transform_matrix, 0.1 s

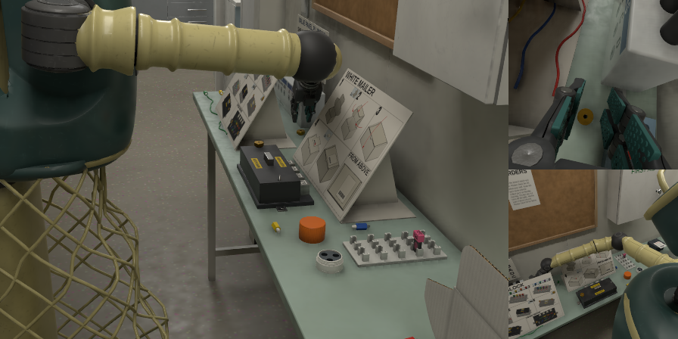R 679 445 920, -2 56 -83, 100 4 0, 33. Camera 317 -1484 1532, 10 92 -38, 99 -10 2
matrix: -0.036 0.999 -0.019 0.679 0.829 0.040 0.557 0.445 0.558 0.005 -0.830 0.920; gripper: 0.033

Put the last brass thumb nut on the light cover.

matrix: -0.040 0.999 -0.022 0.678 0.829 0.046 0.557 0.444 0.558 0.004 -0.830 0.909
